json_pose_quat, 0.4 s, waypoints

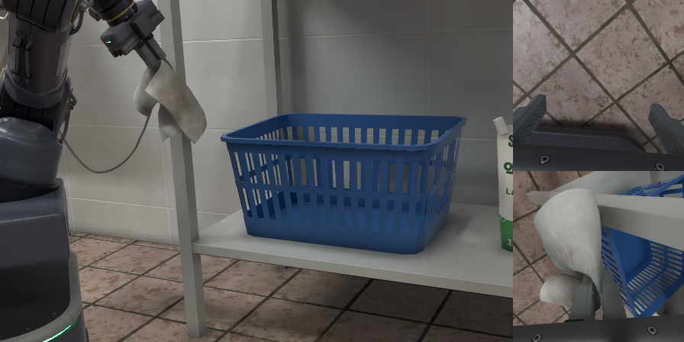R 101 -438 594, 15 -53 -83, 41 -73 54, 7. L 443 -48 307, 0 0 -100, 0 -100 0, 110. Camera -1184 -254 689, 94 -26 -23, -28 -96 -6
{"right": {"position": [0.101, -0.438, 0.594], "rotation": [0.287, 0.931, 0.225, 0.010], "gripper": 0.007}, "left": {"position": [0.443, -0.048, 0.307], "rotation": [0.001, -1.000, 0.000, 0.001], "gripper": 0.110}}

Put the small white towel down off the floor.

{"right": {"position": [0.086, -0.553, 0.634], "rotation": [0.388, 0.896, 0.193, 0.098], "gripper": 0.008}, "left": {"rotation": [0.000, -1.000, 0.000, 0.000]}}
